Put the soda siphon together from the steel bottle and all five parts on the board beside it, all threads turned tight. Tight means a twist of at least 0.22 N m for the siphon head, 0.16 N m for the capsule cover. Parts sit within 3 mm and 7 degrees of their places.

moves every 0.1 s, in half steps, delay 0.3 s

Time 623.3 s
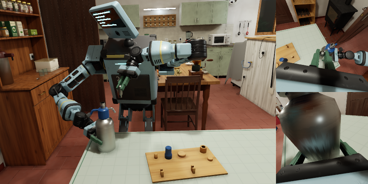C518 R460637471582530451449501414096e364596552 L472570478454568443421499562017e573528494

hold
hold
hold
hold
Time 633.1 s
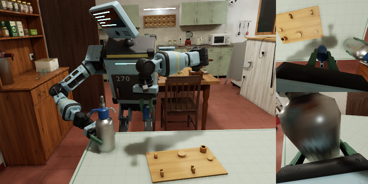C518 R460637471582530451449501414096e364596552 L504589459499600500404499529029e572534492

L411440547500510500500e421464500
L406452549500512500500e415468504
L403462549500512500500
L409476546500510500500
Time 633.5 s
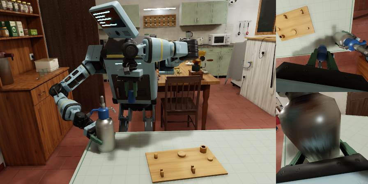C518 R460637471582530451449501414096e364596552 L488575468499600500406499535029e561526492

L422484539500508500500
L445492528
L466496519499502502500
L485498508
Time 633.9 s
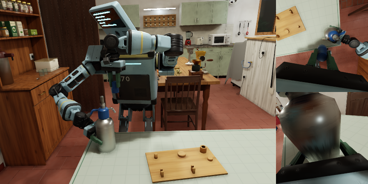C518 R460637471582530451449501414096e364596552 L468566478500600500410500543029e543521493

L495500502
hold
hold
L496500494500486500500
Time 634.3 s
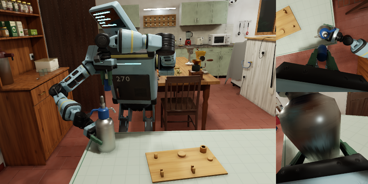C518 R460637471582530451449501414096e364596552 L459565483500600500411500545029e535520495

L492500485500464500500
L483498471500436500500
L480500461500412500500
L479506462498396499500
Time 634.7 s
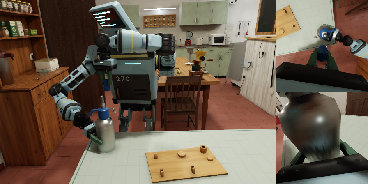C518 R460637471582530451449501414096e364596552 L458565482499600500408499538029e533520495

L481514468498390499500
L489524478498390499500
L496534491498390499500
L499538497497392501500e498492504
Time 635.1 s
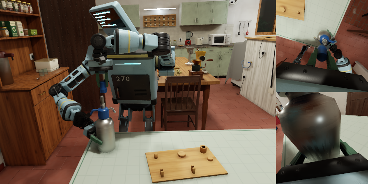C518 R460637471582530451449501414096e364596552 L454566474500600500404500471029e526519497

L500538500497400501500
L500528500499424502500
L499520502500450500500
L500508500500474500500
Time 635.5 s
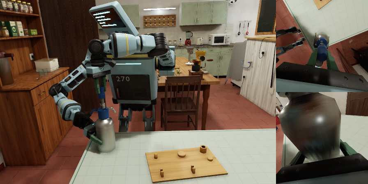C518 R460637471582530451449501414096e364596552 L453573472501600500447500415029e525519498

hold
hold
hold
hold
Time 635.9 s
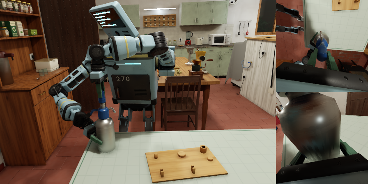C518 R460637471582530451449501414096e364596552 L453577472500600499486499401029e525518498

hold
L500502500
L500504500
L500508500
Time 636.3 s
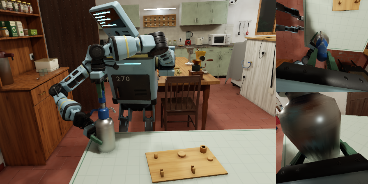C518 R460637471582530451449501414096e364596552 L453577472500600499486499401029e525518498

L502508501
L502508501
L500508500
L500510500
